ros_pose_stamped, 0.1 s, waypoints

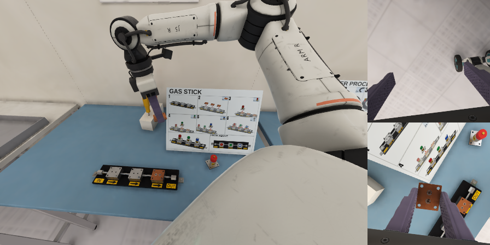R 472 -230 1081, -5 -15 -99, -92 38 -1, 41. L 329 501 1210, 0 0 -100, 0 -100 0, 128. Base. Head -41 41. Camera 133 -56 1370, 56 -50 -66, -66 -75 0
right_pose: {position: {x: 0.4721, y: -0.2300, z: 1.0811}, orientation: {x: 0.553, y: -0.829, z: 0.047, w: 0.064}}
right_gripper: {position: 0.0411}
left_pose: {position: {x: 0.3289, y: 0.5007, z: 1.2098}, orientation: {x: 1.000, y: 0.000, z: 0.000, w: 0.000}}
left_gripper: {position: 0.1280}
base: {forward: 0.0000, left: 0.0000, turn_left: 0.000}
head: {pan: -0.721, tilt: 0.722}

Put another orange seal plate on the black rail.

right_pose: {position: {x: 0.4578, y: -0.1921, z: 1.0502}, orientation: {x: 0.509, y: -0.858, z: 0.039, w: 0.063}}
right_gripper: {position: 0.0363}
left_pose: {position: {x: 0.3287, y: 0.5008, z: 1.2103}, orientation: {x: 1.000, y: 0.000, z: 0.000, w: 0.000}}
base: {forward: -0.0003, left: 0.0000, turn_left: 0.000}
head: {pan: -0.720, tilt: 0.721}
